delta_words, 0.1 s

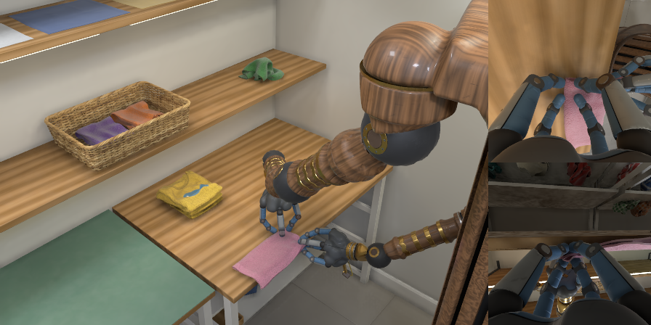R 185 1186 1254, -77 32 55, -59 -68 -44, 8, tips 0 -14 181, 14 -4 181, -3 13 180, -14 3 181. L 106 1175 1327, 10 99 -10, 99 -10 2, 33, tips 0 26 179, 26 0 179, 0 -27 179, -26 0 179. Base. Camera 1196, -2 55 83, 100 3 0

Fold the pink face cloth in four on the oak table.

R left 2 up 1 away 2 tipaway 0 close 7t500509495i489504494m503488494r513497493 L right 1 down 1 near 2 close 9t500495500i495500500m500505500r505500500 B500500500
